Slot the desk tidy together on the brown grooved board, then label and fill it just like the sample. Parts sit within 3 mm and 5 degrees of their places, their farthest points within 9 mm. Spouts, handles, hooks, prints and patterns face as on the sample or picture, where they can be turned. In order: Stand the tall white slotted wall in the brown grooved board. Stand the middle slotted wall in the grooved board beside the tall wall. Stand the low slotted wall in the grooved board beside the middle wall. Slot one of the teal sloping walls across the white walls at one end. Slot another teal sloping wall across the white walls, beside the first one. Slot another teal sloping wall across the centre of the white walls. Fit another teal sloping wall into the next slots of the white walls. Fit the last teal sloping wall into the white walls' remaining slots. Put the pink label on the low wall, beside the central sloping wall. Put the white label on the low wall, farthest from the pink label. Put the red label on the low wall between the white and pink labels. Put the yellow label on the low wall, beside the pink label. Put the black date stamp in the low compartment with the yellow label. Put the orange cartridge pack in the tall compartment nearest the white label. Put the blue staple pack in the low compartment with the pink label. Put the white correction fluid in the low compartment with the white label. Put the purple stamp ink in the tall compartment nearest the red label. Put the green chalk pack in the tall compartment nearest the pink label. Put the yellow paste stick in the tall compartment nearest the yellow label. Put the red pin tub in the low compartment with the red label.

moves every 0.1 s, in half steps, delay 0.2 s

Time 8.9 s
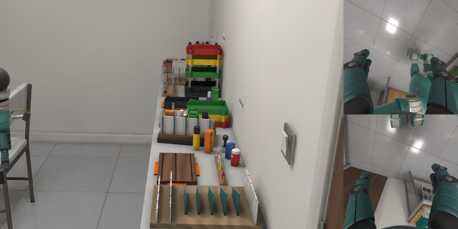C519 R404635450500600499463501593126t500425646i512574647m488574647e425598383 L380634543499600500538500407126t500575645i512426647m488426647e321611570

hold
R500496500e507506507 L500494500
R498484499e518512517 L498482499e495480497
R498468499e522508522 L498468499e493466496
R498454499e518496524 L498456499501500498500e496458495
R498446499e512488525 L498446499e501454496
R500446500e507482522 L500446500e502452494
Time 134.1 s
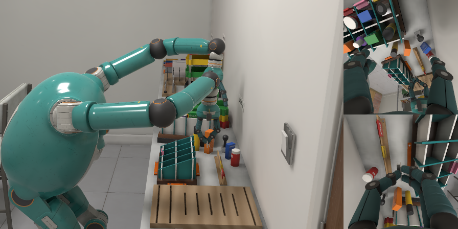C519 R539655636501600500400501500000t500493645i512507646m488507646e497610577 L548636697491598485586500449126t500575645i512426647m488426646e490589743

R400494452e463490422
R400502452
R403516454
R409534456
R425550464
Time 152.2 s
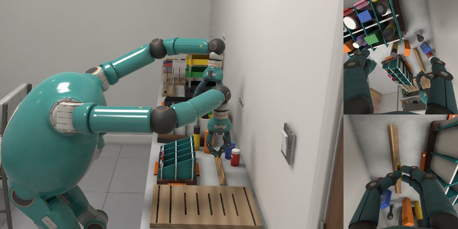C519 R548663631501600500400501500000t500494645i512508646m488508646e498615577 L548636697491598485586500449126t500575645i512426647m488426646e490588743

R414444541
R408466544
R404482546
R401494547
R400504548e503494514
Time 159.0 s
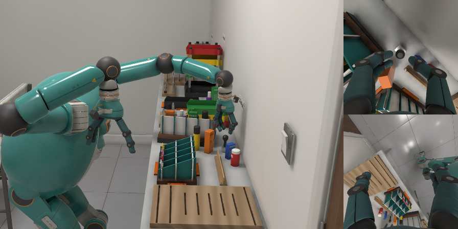C519 R457627548500600500411500545126t500425645i512574646m488574646e396598524 L566664684510599511564503423033t500526645i512476647m488476647e499601720

R485524454498506499500
R492520476500504500500
R498512489
hold
R500500500
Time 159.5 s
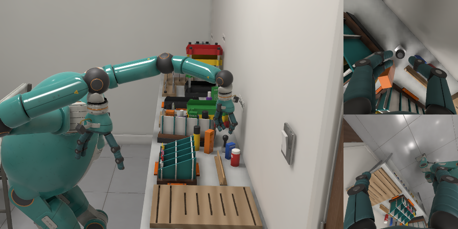C519 R453633535500600500413500550126t500425645i512574646m488574646e384601528 L566664684510599511564503423033t500526645i512476647m488476647e499601720

hold
L499502502
L499510502
L502520501501498498500
L502526501
L502530501
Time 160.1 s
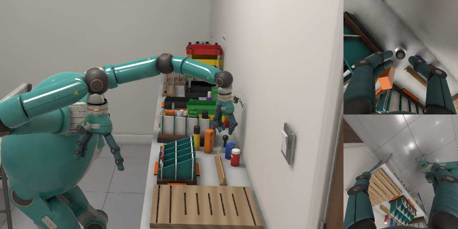C519 R453633535500600500413500550126t500425645i512574646m488574646e384601528 L566666685510599512565503424033t500526645i512476647m488476647e499601721

L502528501
L500522500
L500512500
hold
hold
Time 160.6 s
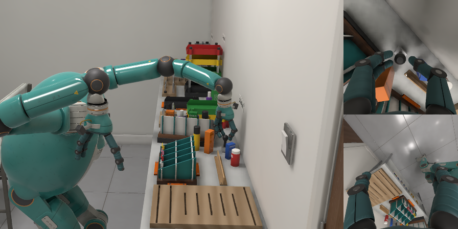C519 R453633535500600500413500550126t500425645i512574646m488574646e384601528 L566672685510599512565503424033t500526645i512476647m488476647e500604721

Lt500496500i500504500m500504500
Li500505500m500505500
Lt500495500i500505500m500505500
Lt500496500i500505500m500505500
Lt500496500i500505500m500505500
Lt500496500i500505500m500505500
Lt500498500i500505500m500505500
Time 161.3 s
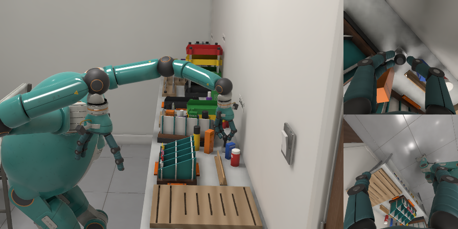C519 R453633535500600500413500550126t500425645i512574646m488574646e384601528 L566672685510599512565503424022t500520645i512481647m488481647e500604721

Lt500497499i500502499m500502499
L500502500t500492497i500506498m500506498
Lt500486494i500509496m500509496
L500500500t500486494i500510496m500510496
L500494500t500486495i500511496m500511496
L500486500
L500482500
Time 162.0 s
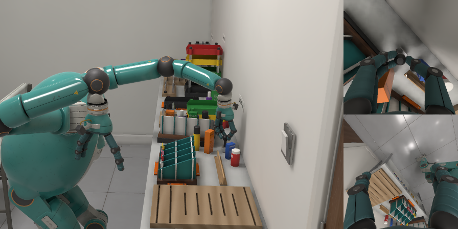C519 R453633535500600500413500550126t500425645i512574646m488574646e384601528 L566672685510599512565503424016t500518645i512484646m488484646e500604721

L500484500
L500490500
hold
hold
L500486500
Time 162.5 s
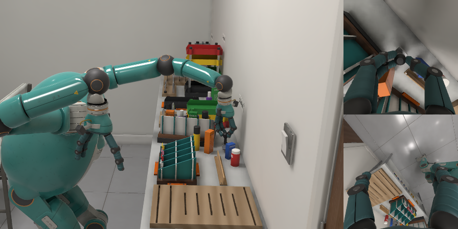C519 R453633535500600500413500550126t500425645i512574646m488574646e384601528 L566669685510599512565503424016t500518645i512484646m488484646e500603721

L500470500
L500446500
L497428501
L491410496
L478406490
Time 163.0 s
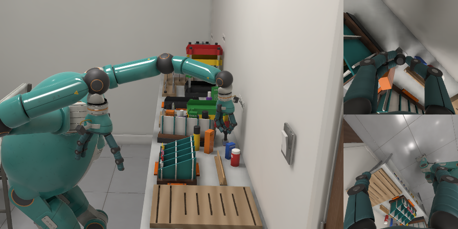C519 R453633535500600500413500550126t500425645i512574646m488574646e384601528 L566663685510599512565503424016t500518645i512484646m488484646e499600721

L448426477e481444511
L419456463e477448528
L404480457e477456530
L400494455501502503500e479466524
L400500455e482472517
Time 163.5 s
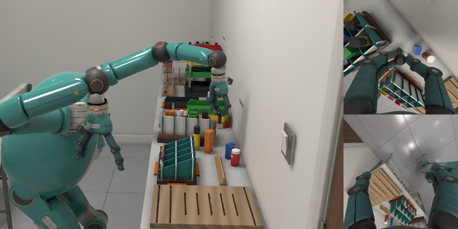C519 R453633535500600500413500550126t500425645i512574646m488574646e384601528 L553642679511599512565502424016t500518645i512484646m488484646e493585725

L399500454e483474510
L399498454e483472503
L400500455e484474494
L400502455
L404504457
